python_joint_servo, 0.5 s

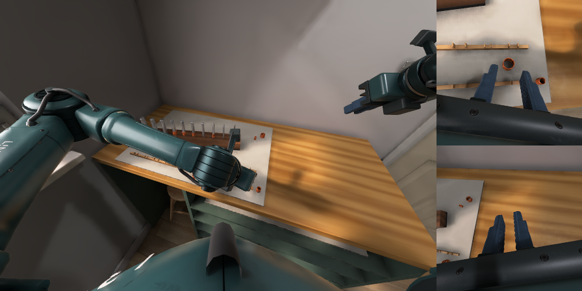R joints 126 79 -102 120 -99 76 42, 473 -349 232, 64 0 -76, 0 -100 0, 15. L joints 94 17 -101 125 -132 74 86, 385 -56 57, 52 -33 -79, -53 -85 1, 35. Torso joints 265. Base. Head 1 42. Camera 113 2 418, 74 2 -67, 3 -100 0
right.servo_j([2.200, 1.379, -1.787, 2.094, -1.729, 1.330, 0.731])
right.gripper.move(0.015)
left.servo_j([1.632, 0.292, -1.758, 2.190, -2.296, 1.286, 1.498])
left.gripper.move(0.035)
torso.move(0.265)
base.move(0.000, 0.000, 0.000)
head.move(0.026, 0.733)

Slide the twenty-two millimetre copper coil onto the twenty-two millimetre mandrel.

left.servo_j([1.570, 0.260, -1.800, 2.092, -2.363, 1.233, 1.472])
